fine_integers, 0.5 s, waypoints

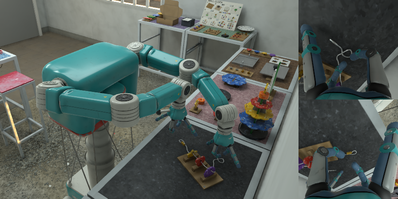R 425 67 106, 0 0 -100, -3 100 0, 27, tips 0 -20 111, 97 0 108, 0 20 111, -96 0 109. L 641 111 27, 12 -5 -99, 48 88 1, 15, tips 0 15 111, 93 0 111, 0 -14 111, -95 0 109. Base. Camera 796 -757 817, -45 72 -53, 84 55 3
42532,6652,10589,-403,31386,37,2655,0,-1995,11130,9663,0,10805,0,2000,11088,-9627,0,10855,64071,11134,2679,7384,29160,-334,1534,0,1453,11080,9309,0,11140,0,-1421,11114,-9531,0,10942,0,0,0

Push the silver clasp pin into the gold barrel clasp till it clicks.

42534,6656,10585,-364,31372,52,2624,0,-1977,11069,9606,0,10864,0,2005,11072,-9588,0,10881,62182,12335,1894,8014,29762,24,1457,0,1386,11121,9531,0,10905,0,-1388,11125,-9625,0,10889,-8,1,0
